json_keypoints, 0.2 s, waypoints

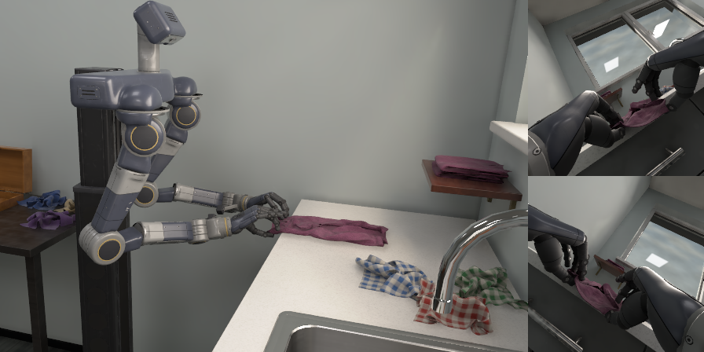R 413 25 918, 87 18 -46, 45 9 89, 41, tips 15 23 125, 21 102 125, 4 56 126, -12 56 122, -28 104 102. L 429 121 918, 75 -48 -46, -40 24 -89, 5, tips 15 -34 125, 21 -53 126, 4 -56 126, -13 -55 122, -28 -53 110. Base. Camera 456 -1341 1442, -6 97 -25, 100 7 5
{"right": {"points": [308.1, 3.4, 972.4, 398.9, 22.6, 890.5, 426.2, 28.3, 944.6], "thumb": [15.2, 23.1, 124.6], "index": [20.8, 102.2, 125.4], "middle": [4.3, 55.7, 125.6], "ring": [-12.2, 55.8, 121.7], "little": [-27.9, 104.0, 102.0]}, "left": {"points": [339.5, 177.9, 973.0, 424.4, 123.8, 906.3, 434.4, 117.8, 928.8], "thumb": [15.5, -34.3, 124.8], "index": [20.9, -53.2, 126.4], "middle": [4.3, -56.1, 125.7], "ring": [-12.7, -55.4, 121.6], "little": [-27.9, -53.4, 109.5]}, "base": [0.0, 0.0, 0.000]}

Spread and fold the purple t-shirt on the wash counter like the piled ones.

{"right": {"points": [308.1, 2.9, 970.9, 399.3, 22.7, 890.5, 424.7, 27.6, 939.9], "thumb": [15.2, 26.6, 124.6], "index": [20.8, 104.1, 125.2], "middle": [4.3, 50.2, 125.6], "ring": [-12.2, 50.7, 121.7], "little": [-27.8, 104.1, 101.9]}, "left": {"points": [339.7, 178.0, 971.6, 425.2, 124.1, 906.2, 433.2, 119.1, 923.8], "thumb": [15.5, -40.2, 124.3], "index": [20.9, -46.2, 124.4], "middle": [4.3, -50.1, 125.2], "ring": [-12.7, -50.4, 121.6], "little": [-27.8, -48.5, 109.5]}, "base": [0.2, 0.0, 0.000]}
